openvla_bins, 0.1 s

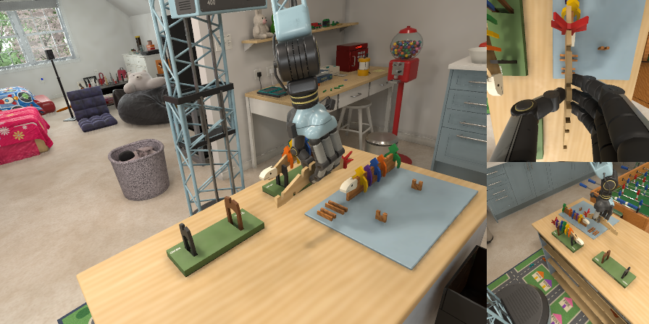R 186 16 770, 26 84 47, 62 23 -75, 2, tips 0 -14 175, 30 11 178, 0 11 178, -30 11 178. Camera 542, -10 -89 -44

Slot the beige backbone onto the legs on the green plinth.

109 129 125 128 128 128 0 128 128 128 128 128 128 128 128 128 128 128 128
